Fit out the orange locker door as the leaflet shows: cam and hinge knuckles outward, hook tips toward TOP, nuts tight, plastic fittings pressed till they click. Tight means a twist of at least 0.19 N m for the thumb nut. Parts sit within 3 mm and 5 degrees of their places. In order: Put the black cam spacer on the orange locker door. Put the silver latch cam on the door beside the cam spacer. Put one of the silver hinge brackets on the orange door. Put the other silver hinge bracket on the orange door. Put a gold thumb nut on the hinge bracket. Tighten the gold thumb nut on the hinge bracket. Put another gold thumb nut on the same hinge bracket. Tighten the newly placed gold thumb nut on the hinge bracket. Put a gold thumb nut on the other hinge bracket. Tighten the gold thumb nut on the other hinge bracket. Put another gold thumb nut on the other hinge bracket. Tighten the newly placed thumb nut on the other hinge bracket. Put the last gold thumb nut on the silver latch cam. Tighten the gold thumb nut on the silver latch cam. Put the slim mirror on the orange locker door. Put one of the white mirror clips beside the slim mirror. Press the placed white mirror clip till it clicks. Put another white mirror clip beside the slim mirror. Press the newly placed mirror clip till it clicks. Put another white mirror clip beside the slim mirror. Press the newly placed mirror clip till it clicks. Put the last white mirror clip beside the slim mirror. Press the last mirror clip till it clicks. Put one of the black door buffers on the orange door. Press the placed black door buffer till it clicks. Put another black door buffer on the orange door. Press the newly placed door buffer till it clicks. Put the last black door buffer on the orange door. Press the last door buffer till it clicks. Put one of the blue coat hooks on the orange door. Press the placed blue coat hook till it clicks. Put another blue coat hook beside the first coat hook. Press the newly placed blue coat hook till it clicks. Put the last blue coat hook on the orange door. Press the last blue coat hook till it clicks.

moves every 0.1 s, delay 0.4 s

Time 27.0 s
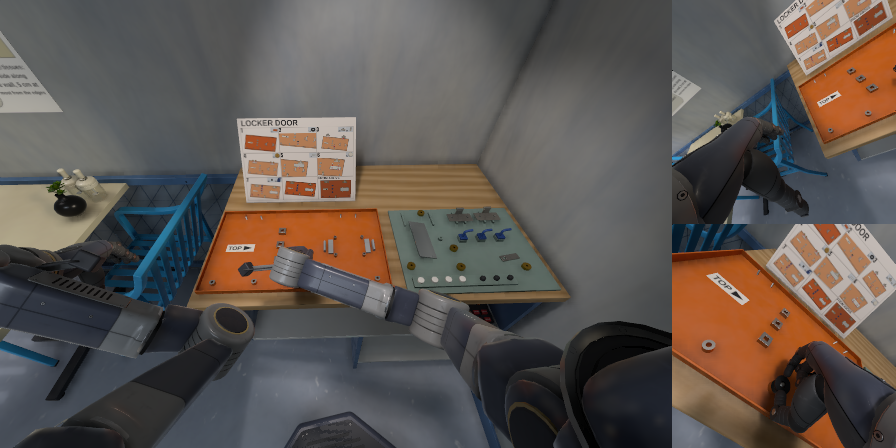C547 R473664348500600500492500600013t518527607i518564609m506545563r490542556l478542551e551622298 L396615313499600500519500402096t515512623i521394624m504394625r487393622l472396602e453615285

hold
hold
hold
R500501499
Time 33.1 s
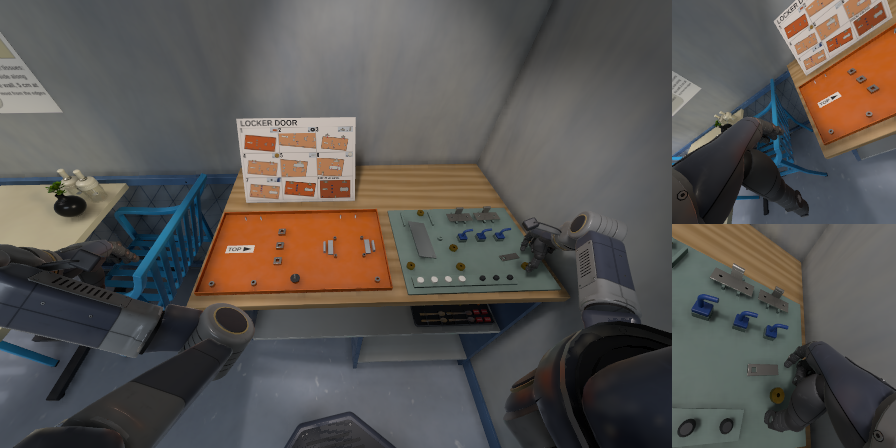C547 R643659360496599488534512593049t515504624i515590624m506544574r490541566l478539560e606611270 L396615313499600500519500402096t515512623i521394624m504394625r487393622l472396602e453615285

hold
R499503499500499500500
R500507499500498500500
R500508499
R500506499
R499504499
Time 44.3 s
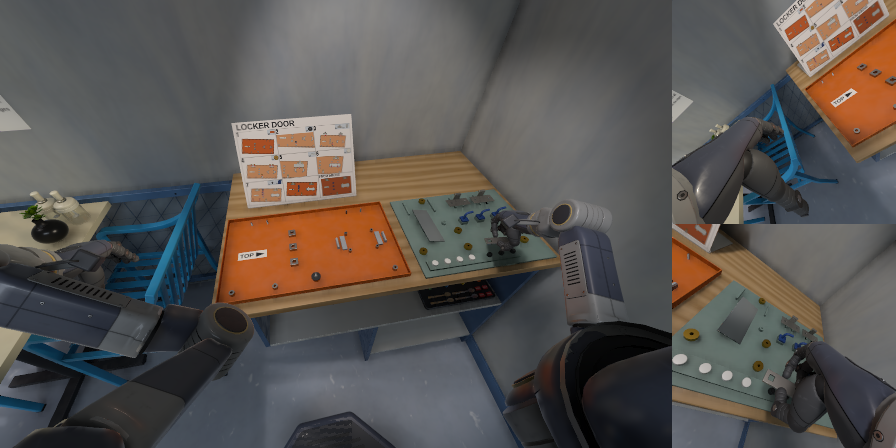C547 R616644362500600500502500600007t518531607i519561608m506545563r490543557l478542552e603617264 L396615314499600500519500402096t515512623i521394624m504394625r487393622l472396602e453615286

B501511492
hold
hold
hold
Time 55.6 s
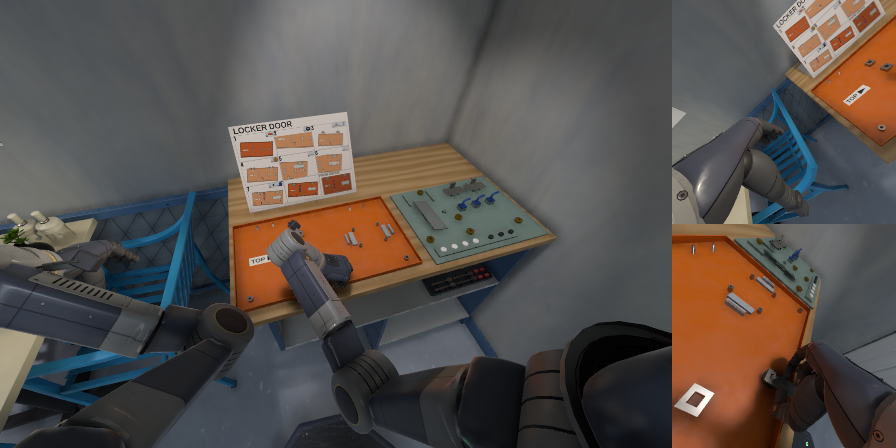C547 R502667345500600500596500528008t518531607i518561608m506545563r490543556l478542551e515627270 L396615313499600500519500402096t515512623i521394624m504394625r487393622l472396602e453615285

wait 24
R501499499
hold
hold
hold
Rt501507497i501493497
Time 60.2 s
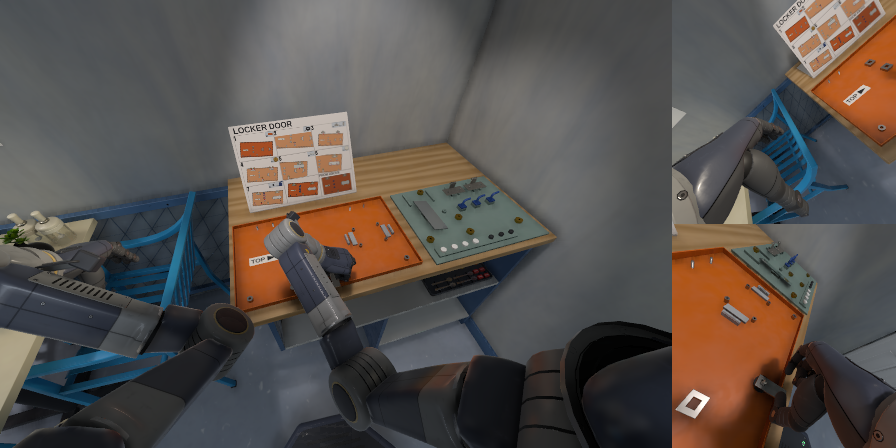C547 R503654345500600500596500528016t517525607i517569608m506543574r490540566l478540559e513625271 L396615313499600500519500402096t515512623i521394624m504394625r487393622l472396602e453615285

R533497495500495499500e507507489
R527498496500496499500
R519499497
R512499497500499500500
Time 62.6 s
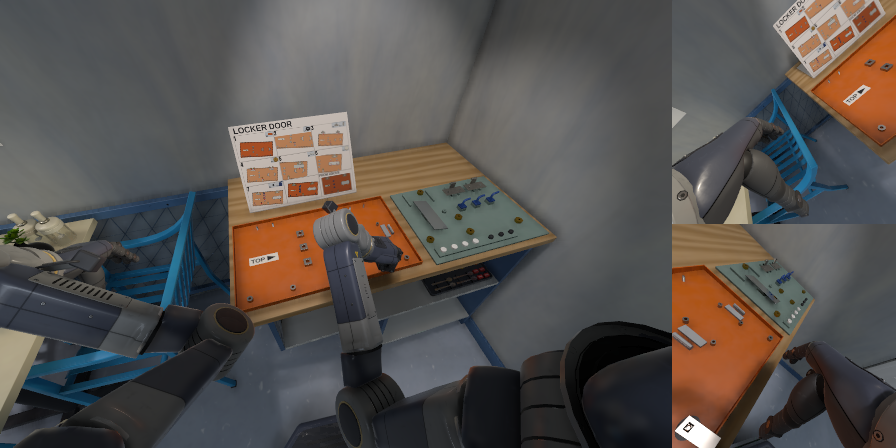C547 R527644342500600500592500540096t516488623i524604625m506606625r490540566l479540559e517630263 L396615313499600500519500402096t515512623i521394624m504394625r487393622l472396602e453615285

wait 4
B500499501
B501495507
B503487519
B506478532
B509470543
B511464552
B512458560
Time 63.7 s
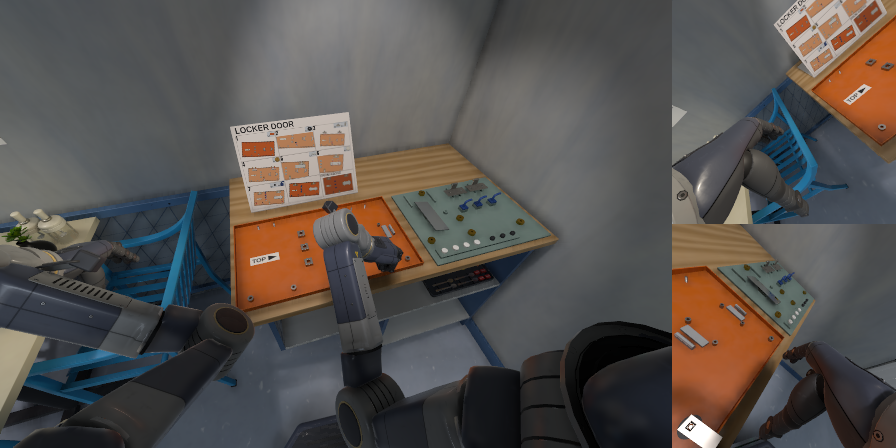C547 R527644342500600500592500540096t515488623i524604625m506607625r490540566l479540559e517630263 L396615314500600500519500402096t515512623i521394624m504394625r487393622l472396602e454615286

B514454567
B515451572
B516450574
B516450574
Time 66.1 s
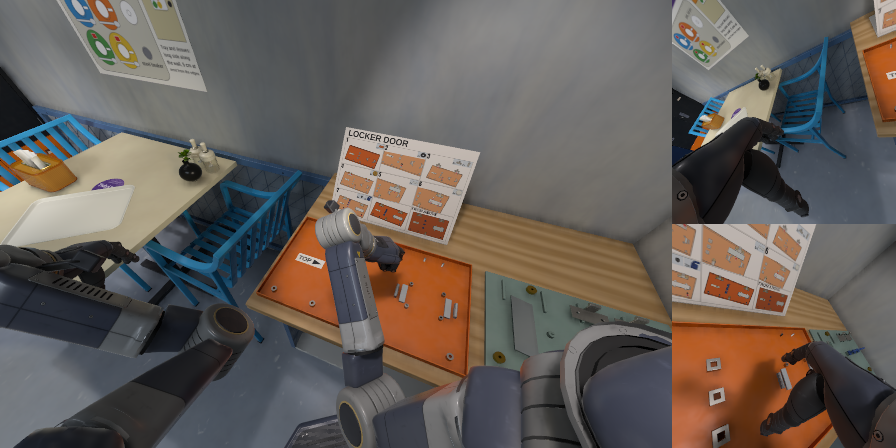C547 R530643341500600500591500541081t515500625i524594628m506598625r490540566l479540559e518630263 L396615313499600500519500402096t515512623i521394624m504394625r487393622l472396602e453615285

R562492492500491500500i500488500m500488500
R564496491500489500500t500509500i500488500m500488500
R564498491501488500500t500507500i500488500m500489500
R564499491501488500500t500502500i500495500m500495500e513502509
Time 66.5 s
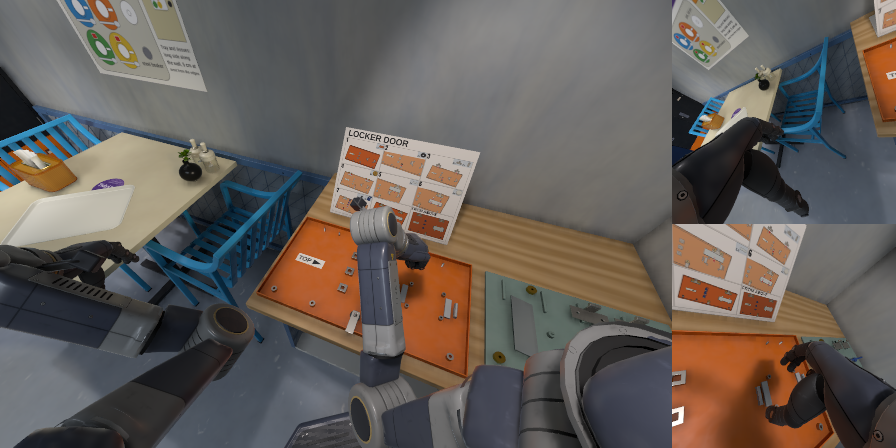C547 R546638340500600500589500546059t515512625i524587625m506585625r490540566l479540559e522632264 L396615313500600500519500402096t515512623i521394624m504394625r487393622l472396602e453615285

R564500491500488499500t500503500i500495500m500497500
R564500492500488499500t500504499i500497499m500497499r500500499
R564499492500487499500t500502500i500497500m500499500r500499500
R564500492500487499500t500506499i500497500m500497499r500500499
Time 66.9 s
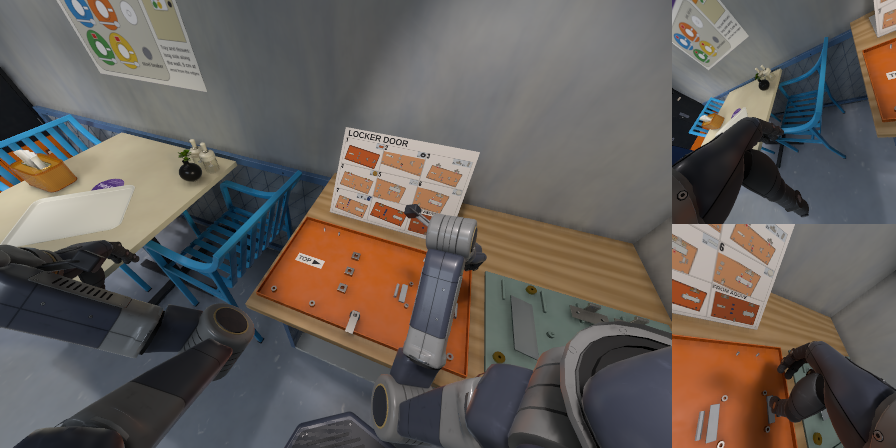C547 R578636336499600500579501562032t515524625i524571626m506570626r490540566l479540559e532635266 L396615313499600500519500402096t515512623i521394624m504394625r487393622l472396602e453615285

R564500492500488500500t500499500i500500501m501500500r500500501
R564500492501488500500
R564500492501487499500i500501500
R563500492500487499500e551476529
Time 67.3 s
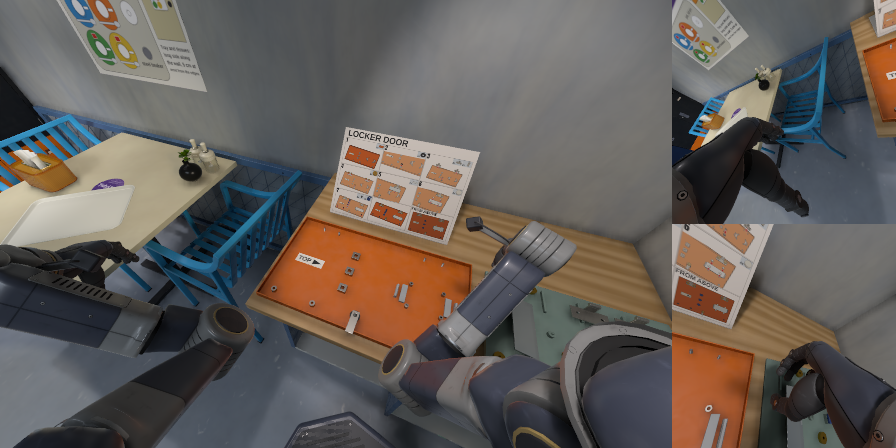C547 R603636333500600499567501574027t515526624i524568625m506568625r490540566l479540559e536633276 L396615313499600500519500402096t515512623i521394624m504394625r487393622l472396602e453615285

R562501492500488500500r500500499
R559505493500489500500
R553511494500492499500
R546517495500495499500
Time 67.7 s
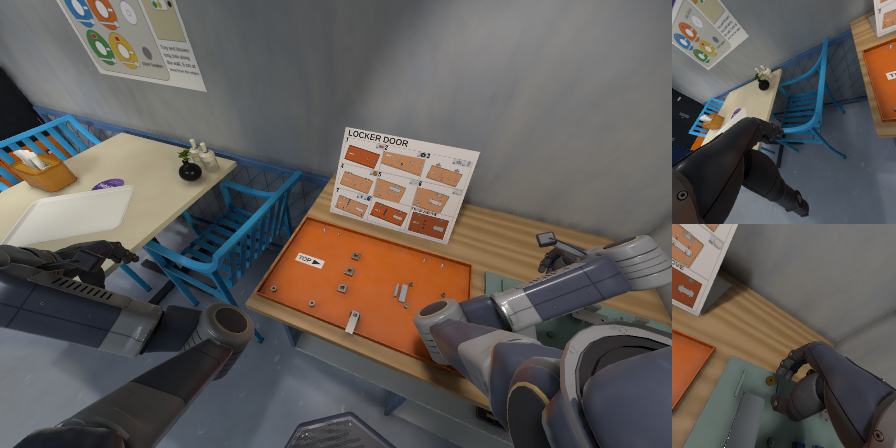C547 R631637329500600500552500585028t515526624i524568626m507568625r490540567l479540559e553625293 L396615313499600500519500402096t515512623i521394624m504394625r487393622l472396602e453615285

R537520496500496499500
R529521497
R519520498500499500500
R510518499500499500500
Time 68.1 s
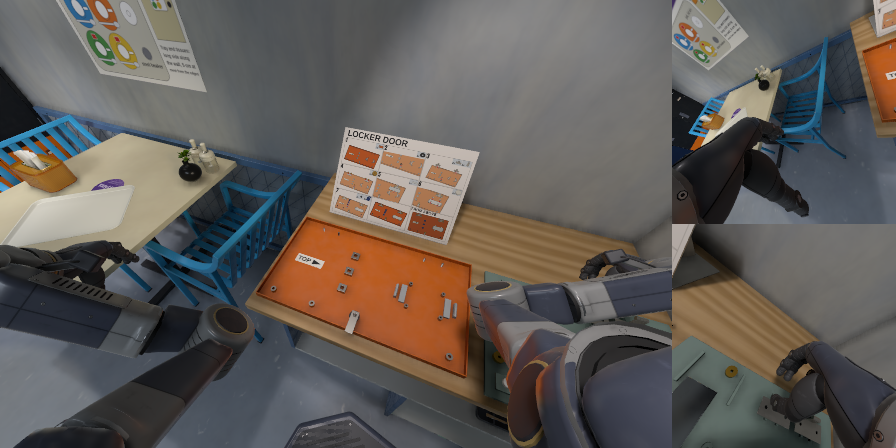C547 R659642325500600500539500592028t515525624i524568626m507568625r490540566l479540559e580614298 L396615313499600500519500402096t515512623i521394624m504394625r487393622l472396602e453615285

R504513500
R500509501
hold
hold
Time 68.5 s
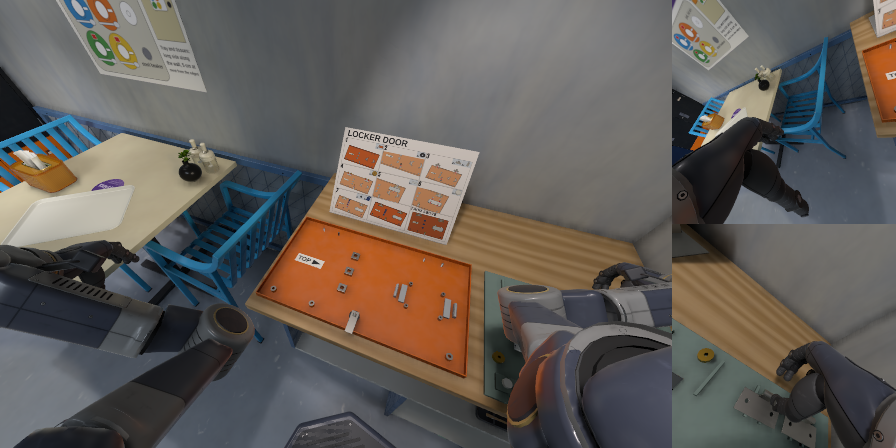C547 R669651324499600500537500593028t515525624i524568626m507568625r490540566l479540559e588612295 L396615313499600500519500402096t515512623i521394624m504394625r487393622l472396602e453615285

R499499499
hold
hold
hold
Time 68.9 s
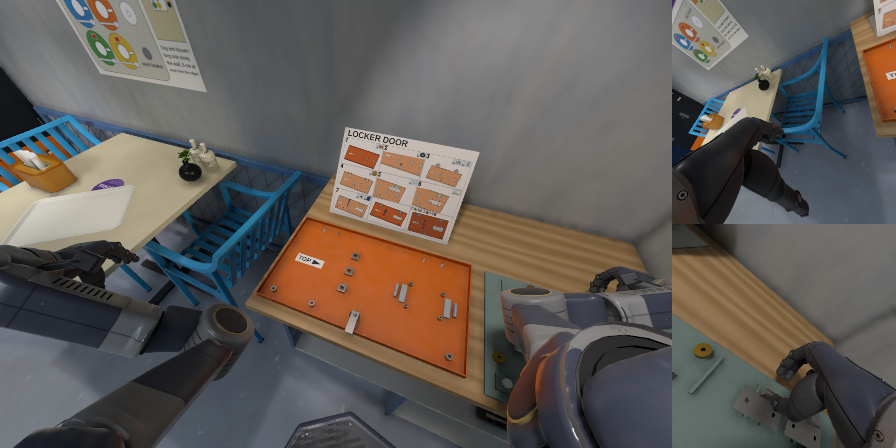C547 R669653325500600500537500593028t515525624i524568626m507568625r490540566l479540559e588612294 L396615313499600500519500402096t515512623i521394624m504394625r487393622l472396602e453615285

R498499499
R497499498
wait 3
R499502498
R498505497
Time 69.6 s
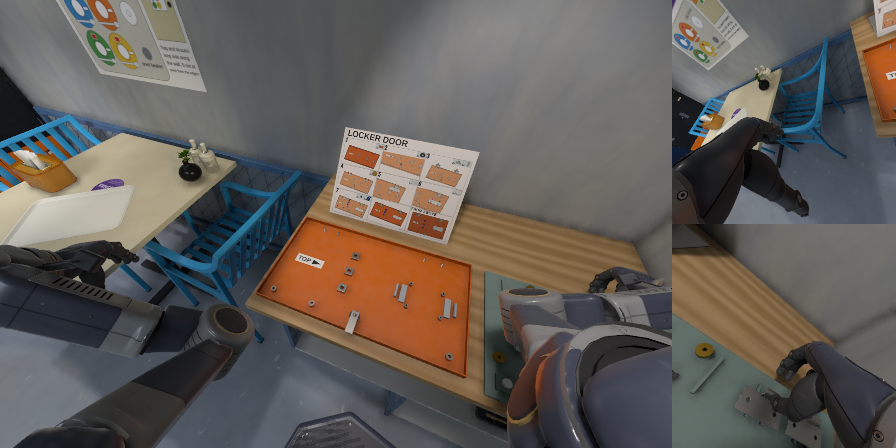C547 R669653324500600500537500593028t515525624i524568626m507568625r490540566l479540559e587613294 L396615313499600500519500402096t515512623i521394624m504394625r487393622l472396602e453615285

R498508495e497502501
R498509494
R498507495
R498504497
hold
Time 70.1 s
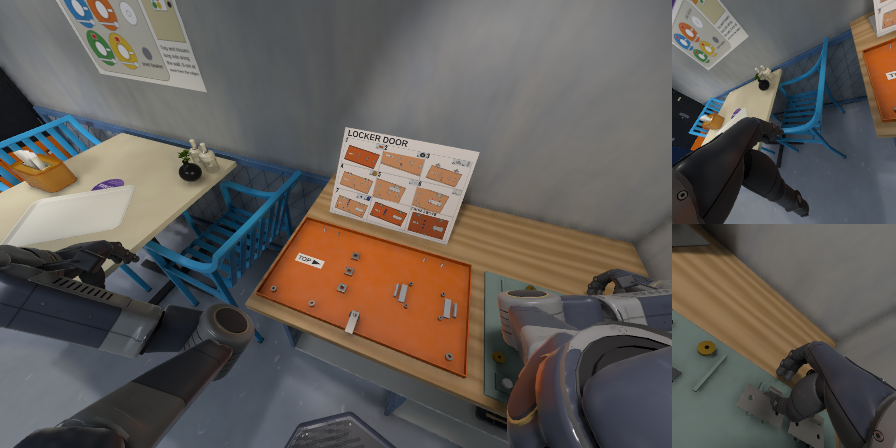C547 R668655324500600500537500593028t515525624i524568626m507568625r490540566l479540559e587613294 L396615313499600500519500402096t515512623i521394624m504394625r487393622l472396602e453615285

hold
hold
R500499498t500504500i500494500m500496500
R500500498
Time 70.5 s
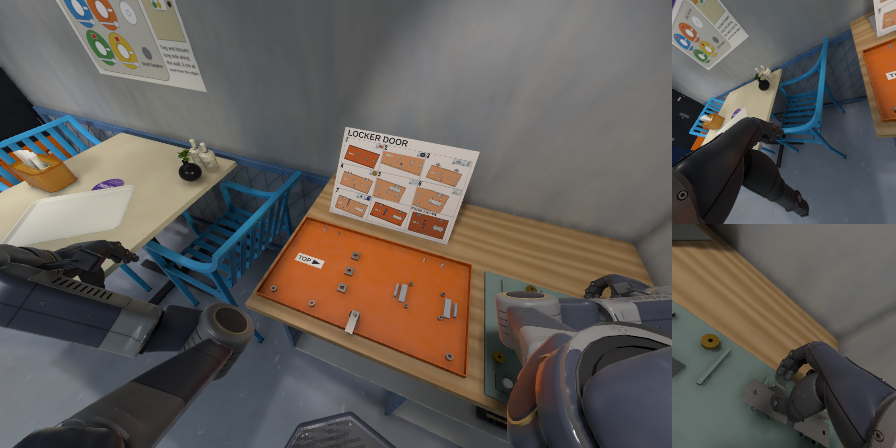C547 R668658322500600500537500593028t515525624i524568626m507568625r490540566l479540559e586614294 L396615313499600500519500402096t515512623i521394624m504394625r487393622l472396602e453615285

Rt500504500i500494500m500495500
Rt500504500i500494500m500495500
Ri500494500m500495500
Rt500503500i500494499m500495500
Rt500504500i500493499m500495500
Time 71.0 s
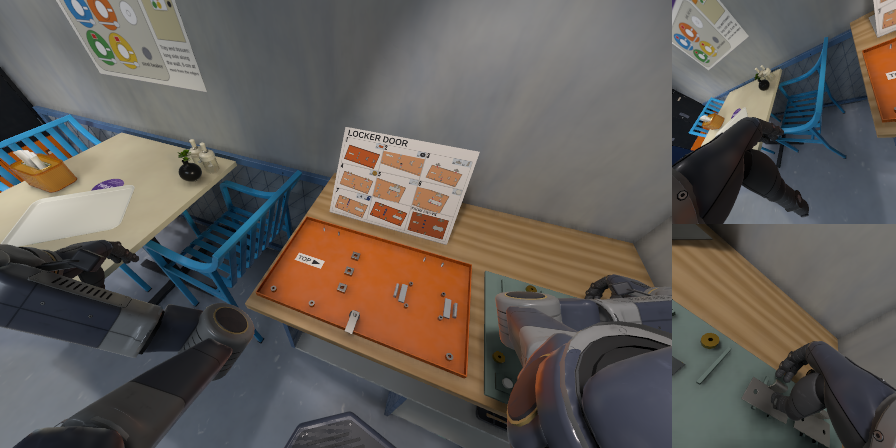C547 R668658322500600500537500593019t515529624i524563626m507564625r490540566l479540559e586614293 L396615313499600500519500402096t515512623i521394624m504394625r487393622l472396602e453615285

Ri500494500m500495500
Rt500499500i499500500m500495500
Rt500502500i499499500m499499500
Rt501511497i499495498m499497498r500500499l500500499
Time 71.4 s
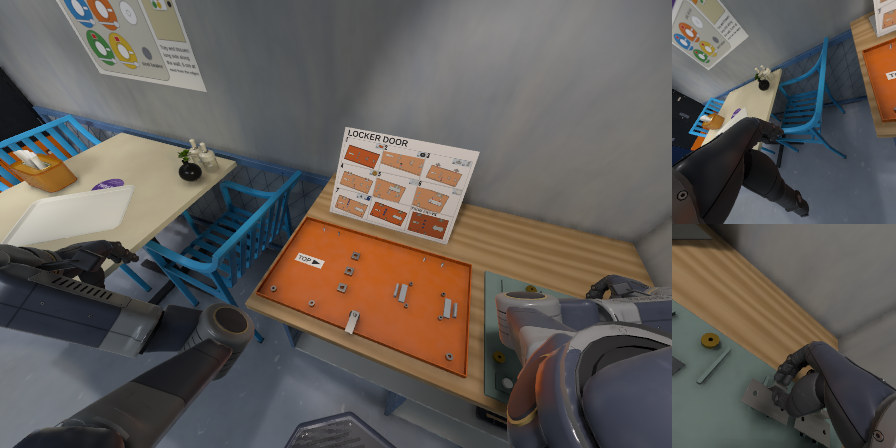C547 R668658322500600500537500593010t515532624i524556625m507558625r490540566l479540559e586614293 L396615313499600500519500402096t515512623i521394624m504394625r487393622l472396602e453615285

Rt502520493i498491496m499494496r500500497l500500497
Rt502524491i497488495m499491495
Rm499490495r500500497l501500497
Rr500500497
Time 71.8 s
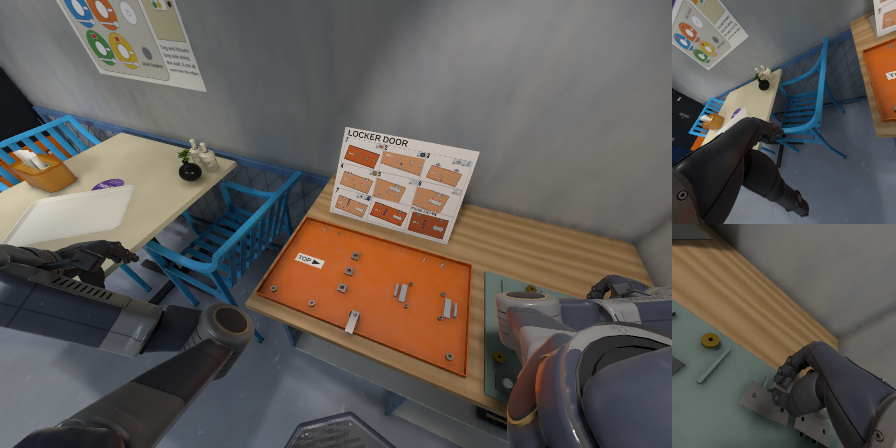C547 R668658322500600500537500593008t515532625i524555626m506555626r490540566l479540559e586614293 L396615313499600500519500402096t515512623i521394624m504394625r487393622l472396602e453615285

R499498499i498487495l501501498
R499493499r500500497l500500498
R497488500
R488484505r500501497l500500498
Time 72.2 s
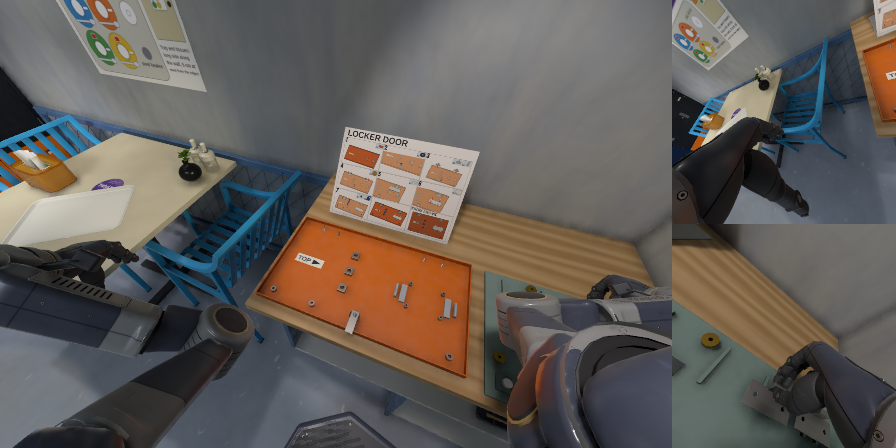C547 R668658322500600500537500593005t515535624i523554626m505555625r490540562l479540556e586614293 L396615313499600500519500402096t515512623i521394624m504394625r487393622l472396602e453615285

R477481510
R463479517
R452479523r500501498l500501499
R444486527
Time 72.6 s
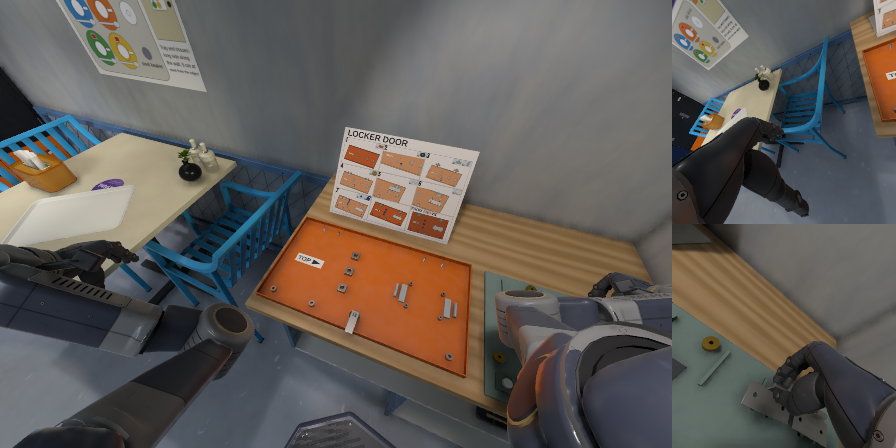C547 R666654323500600500537500593005t515535624i524553626m505555625r490540559l479540553e584615295 L396615313499600500519500402096t515512623i521394624m504394625r487393622l472396602e452615285

R439493529e451515499
R437498529r499502499l500501499e451514494
R437499529
R438499530
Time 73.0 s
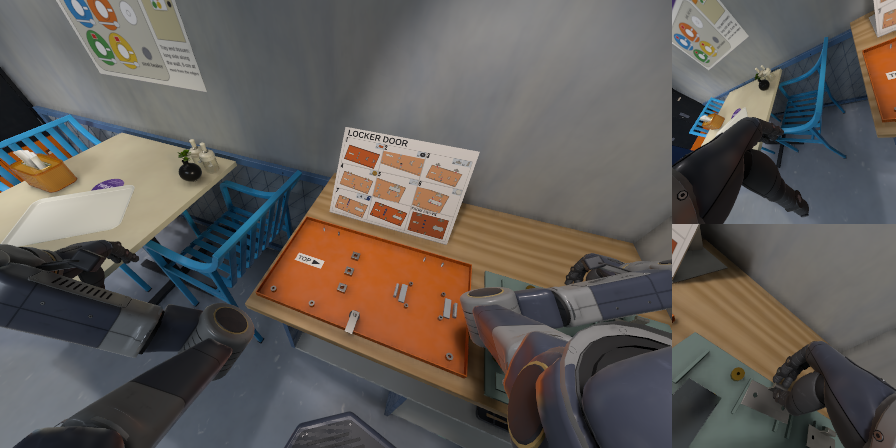C547 R646647333500600500537500593005t515535624i524553626m505555625r490541557l478541552e568620297 L396615313499600500519500402096t515512623i521394624m504394625r487393622l472396602e453615285

R438499530
R440500530
R443501528
R449505524e478502489
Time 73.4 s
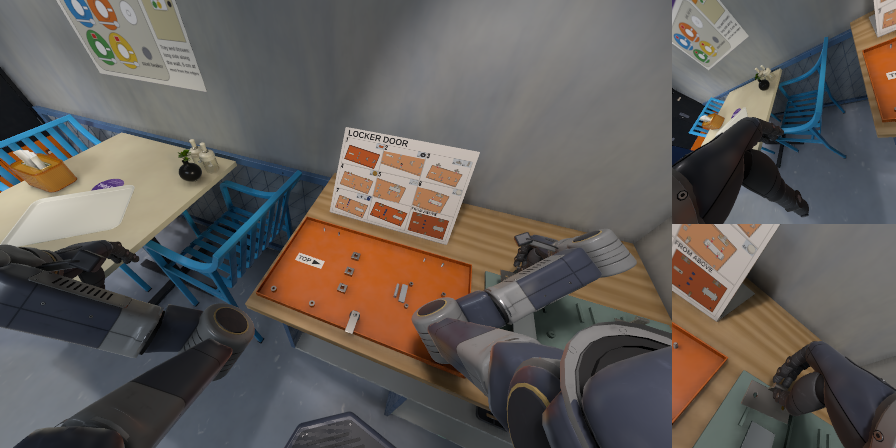C547 R622646345500600500537500593005t515535624i524553626m505555625r490543556l478542551e553625294 L396615313499600500519500402096t515512623i521394624m504394625r487393622l472396602e453615285

R456508521
R463509517
R470510514
R481513509
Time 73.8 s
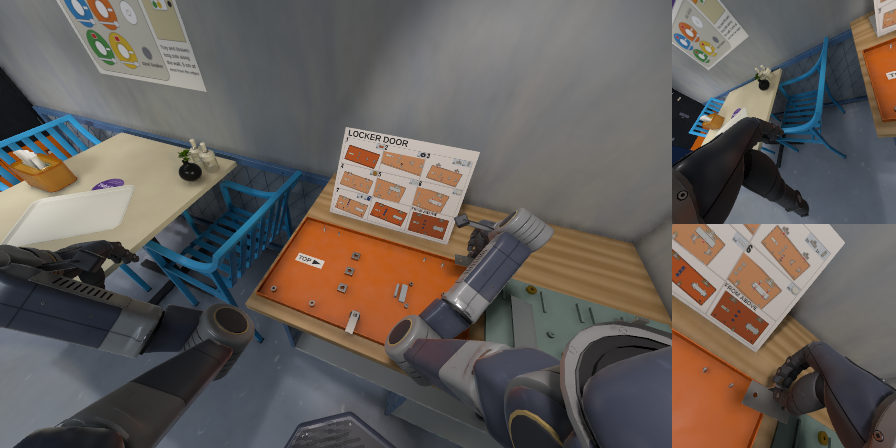C547 R596647358500600500537500593005t515535624i524553626m505555625r490543556l478542551e540629286 L396615313499600500519500402096t515512623i521394624m504394625r487393622l472396602e453615285

R491515504
R497512500
R500507499
R500503499
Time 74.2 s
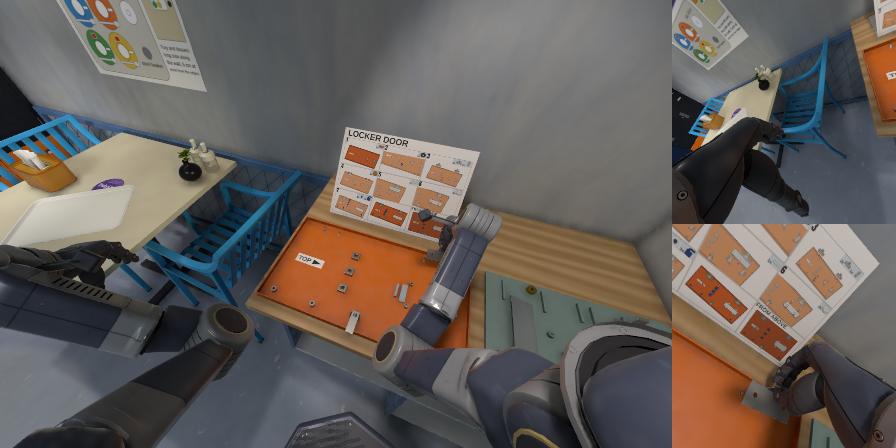C547 R581652366500600500537500593005t515535624i524553626m505555625r490543556l478542551e534630282 L396615313499600500519500402096t515512623i521394624m504394625r487393622l472396602e453615285

hold
Rt504523491i496487494
hold
hold
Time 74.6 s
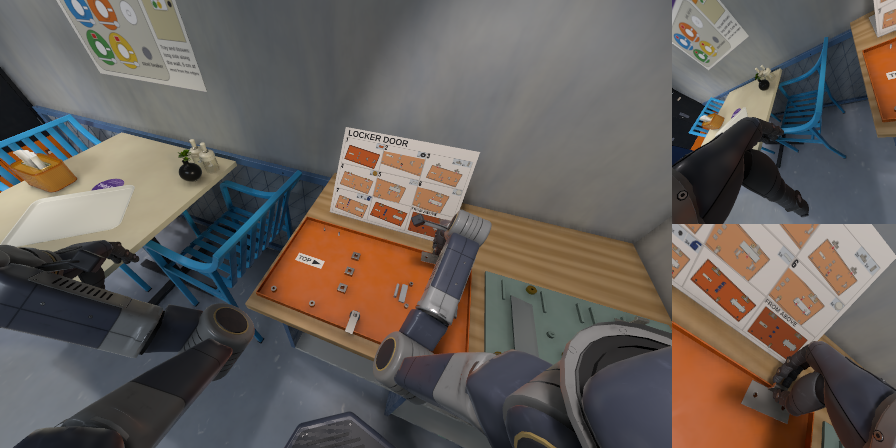C547 R579657366500600500537500593005t515535624i524553626m505555625r490543556l478542551e533631279 L396615313499600500519500402096t515512623i521394624m504394625r487393622l472396602e453615285

hold
R501499499
hold
R501499499
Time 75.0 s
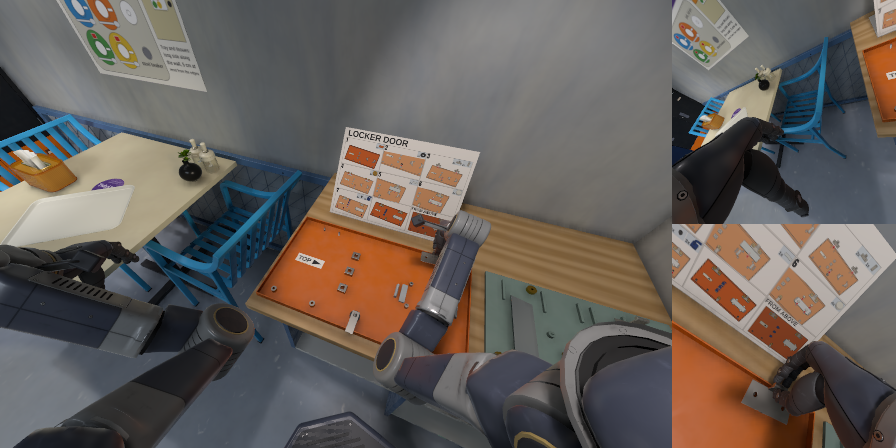C547 R579657366500600500537500593005t515534624i523553625m505554625r490543556l478542551e534631279 L396615313499600500519500402096t515512623i521394624m504394625r487393622l472396602e453615285

hold
hold
hold
hold
hold
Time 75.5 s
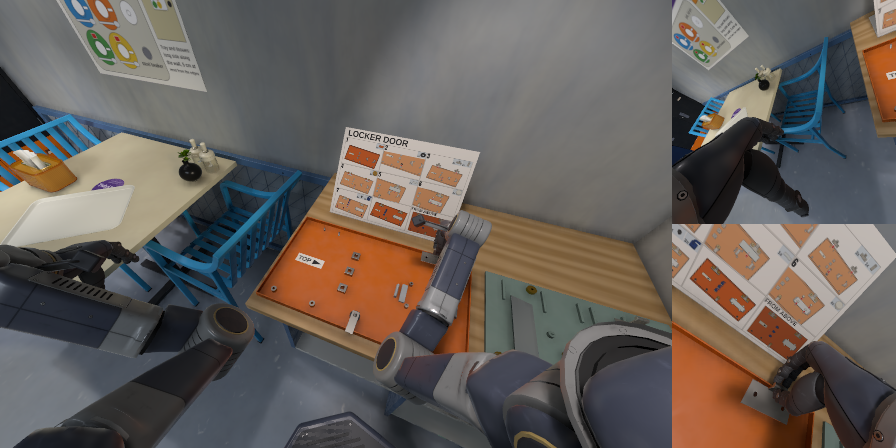C547 R580657366500600500537500593005t515534624i523553625m505554625r490543556l478542551e534631279 L396615313499600500519500402096t515512623i521394624m504394625r487393622l472396602e453615285

hold
R499501499500502500500
R498502499500503500500
R499503499500502500500
R500504499
R500504499
R500502499
R500501499
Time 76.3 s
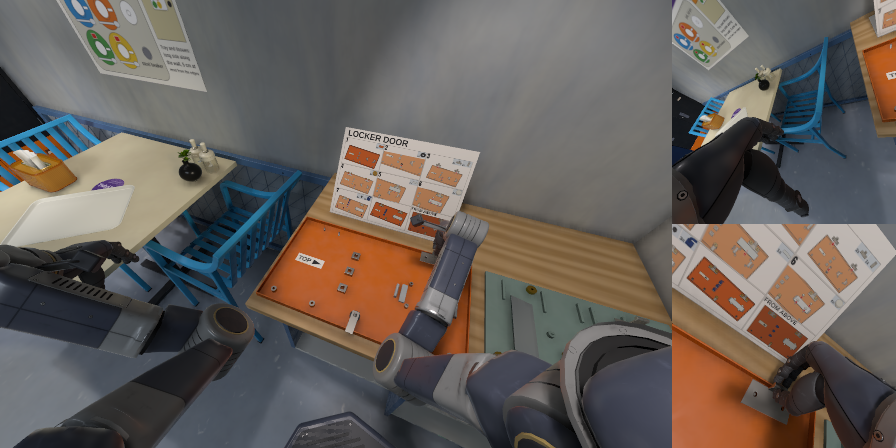C547 R579658366500600500539500592005t515534624i523553625m505554625r490543556l478542551e533631279 L396615313499600500519500402096t515512623i521394624m504394625r487393622l472396602e453615285

Rt503523491m500491496
hold
hold
R500502499
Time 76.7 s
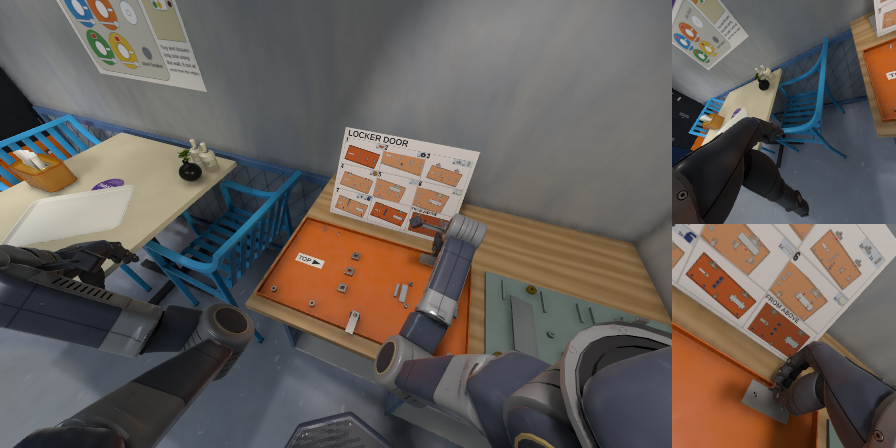C547 R579659366500600500540500592005t515534624i523553625m505554625r490543556l478542551e533631278 L396615313499600500519500402096t515512623i521394624m504394625r487393622l472396602e453615285

R500505499
R500506499
R500505499
hold
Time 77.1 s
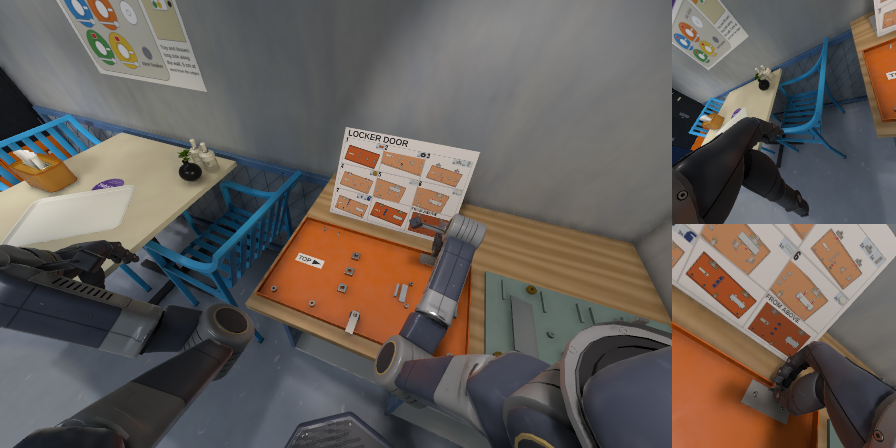C547 R579660366500600500540500592005t515534624i523553625m506554625r490543556l478542551e534632278 L396615313499600500519500402096t515512623i521394624m504394625r487393622l472396602e453615285

hold
hold
Rt501511497i499493498m500495498
Rt500499500i500499500m500499500
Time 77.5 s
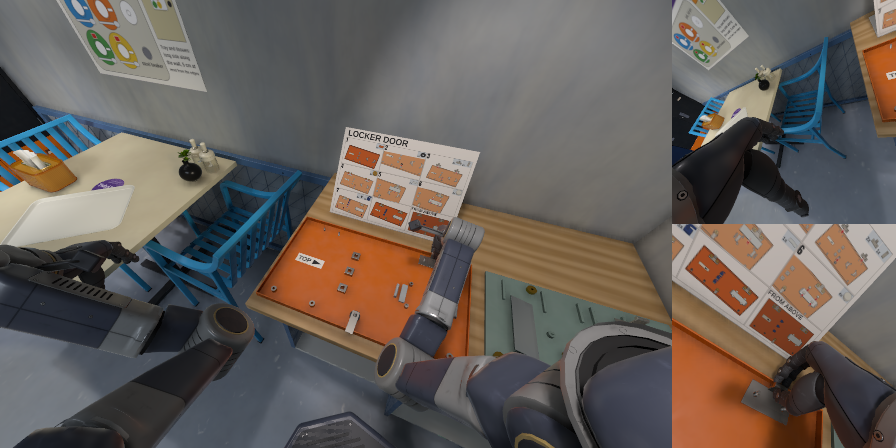C547 R579662367500600500540500592005t515535624i523554625m506555625r490543556l478542551e534632277 L396615313499600500519500402096t515512623i521394624m504394625r487393622l472396602e453615285

Rt500498500i500501500m500501500
Rt500497500i499502500m500503500
Rt500497499i499503499m500504499
Rt500495500i500509499m500508499r500499502l500499501
Rt500498500r501497503l501497503
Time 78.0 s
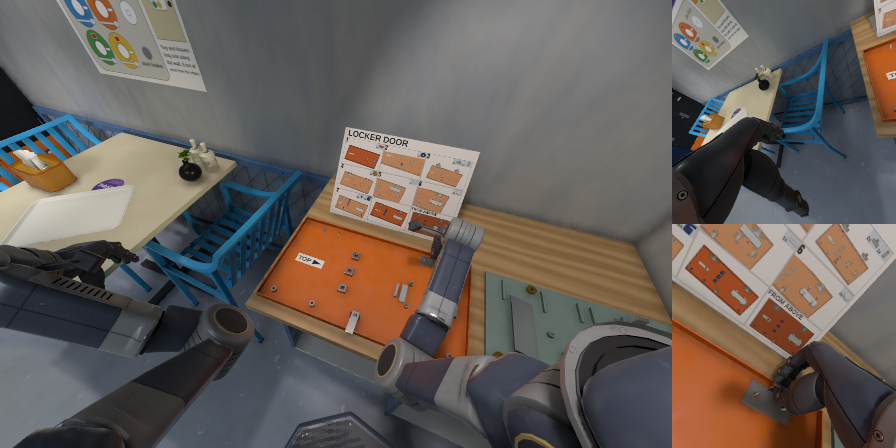C547 R579662367500600500540500592006t515534624i523555626m506555626r490543556l478542551e534632277 L396615313499600500519500402096t515512623i521394624m504394625r487393622l472396602e453615285

Ri501506500m500504500r500499505l500499504
R500497499i501501500r500499503l501499503
R500492499r500501505l500501504
R504485497r500499505l501499504
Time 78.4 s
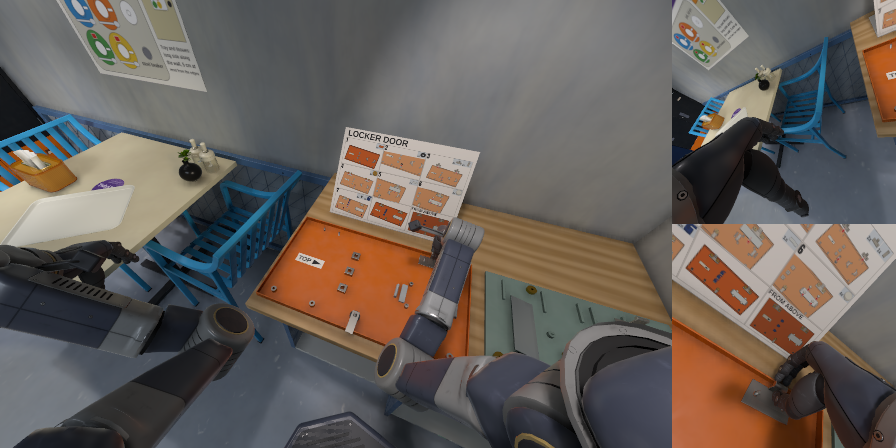C547 R579662366500600500540500592015t515530624i523559625m506560625r490543556l478542551e534632277 L396615313499600500519500402096t515512623i521394624m504394625r487393622l472396602e453615285

R511477494r500499505l501499504
R522471489r500500502
R534467484r500500501e505491521
R546470479e511489525
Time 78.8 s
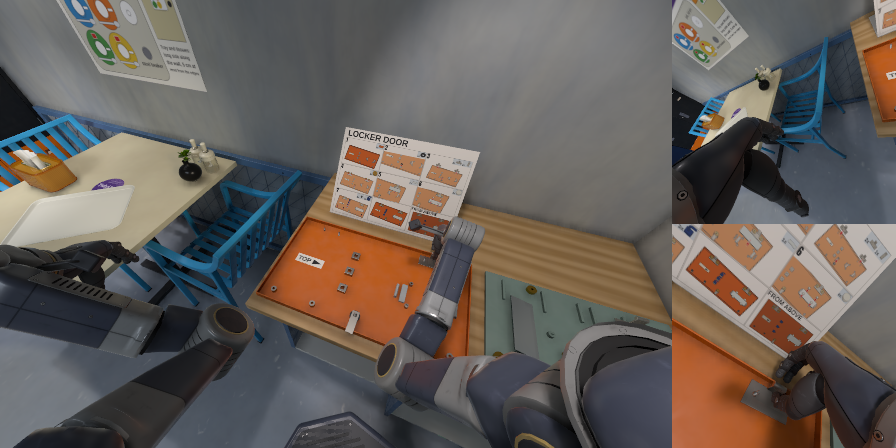C547 R579660366500600500540500592020t515529624i524564625m506564625r490541562l478540556e534632278 L396615313499600500519500402096t515512623i521394624m504394625r487393622l472396602e453615285

R555478474e520490525
R560487471e527491522
R562494470e531490520
R563498470500499500500
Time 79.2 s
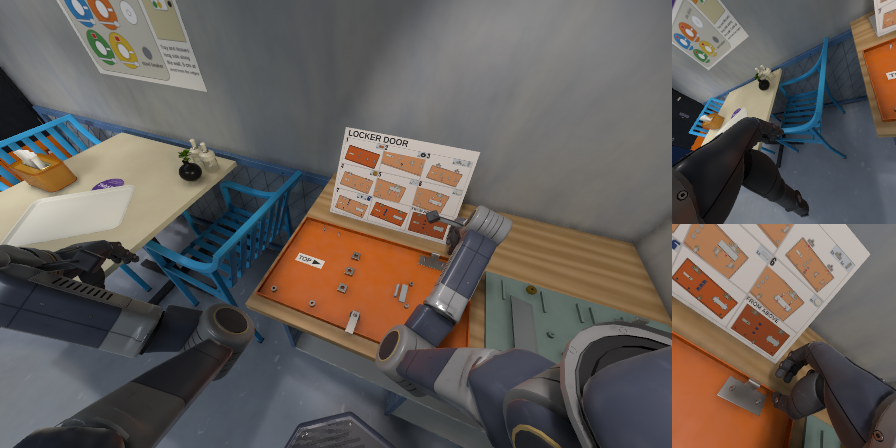C547 R591647361500600500540500592020t515529624i524564625m506564625r490540566l479539559e537628287 L396615313499600500519500402096t515512623i521394624m504394625r487393622l472396602e453615285

R563500470
R563500470
R562499470500500499500
R562499470
